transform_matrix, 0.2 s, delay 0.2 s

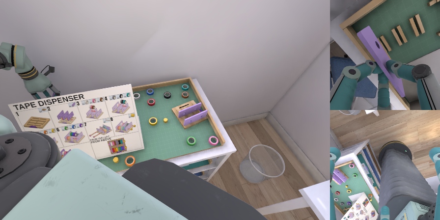R 333 -331 544, 0 0 -100, -99 11 0, 142, tips 0 -82 147, 71 41 147, -71 41 147. L 255 739 136, 0 0 -100, 68 -73 0, 0, tips 0 10 145, 5 -6 144, -4 -6 144. Base. Head 29 52. Camera 89 39 686, 54 30 -79, 49 -87 0
right matrix: -0.106 -0.994 -0.004 0.333 -0.994 0.106 0.000 -0.331 0.000 0.004 -1.000 0.544; gripper: 0.142; thumb: 0.000 -0.082 0.147; index: 0.071 0.041 0.147; middle: -0.071 0.041 0.147
left matrix: 0.733 0.680 0.002 0.255 0.680 -0.733 -0.004 0.739 -0.001 0.004 -1.000 0.136; gripper: 0.000; thumb: 0.000 0.010 0.145; index: 0.005 -0.006 0.144; middle: -0.004 -0.006 0.144
base: 0.000 0.000 0.000
head: 0.512 0.902

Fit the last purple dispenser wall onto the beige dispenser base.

right matrix: -0.105 -0.994 -0.005 0.334 -0.994 0.105 0.001 -0.331 -0.001 0.005 -1.000 0.543
left matrix: 0.857 0.515 0.001 0.312 0.515 -0.857 -0.002 0.660 0.000 0.003 -1.000 0.150; gripper: 0.052; thumb: 0.000 -0.026 0.114; index: -0.033 0.019 0.097; middle: 0.033 0.019 0.097
head: 0.510 0.902
